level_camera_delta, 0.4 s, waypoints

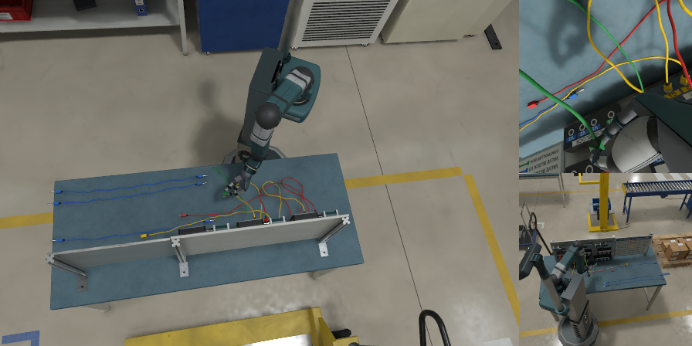R 44 1721 589, -83 6 -55, 37 80 -47, 2, tips 15 35 124, 16 58 125, 7 45 62. Base. Camera 2802, 10 92 37, 99 -11 0

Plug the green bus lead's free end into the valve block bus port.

R489573456519474533498t504532485i507467482m500500500 B500500500
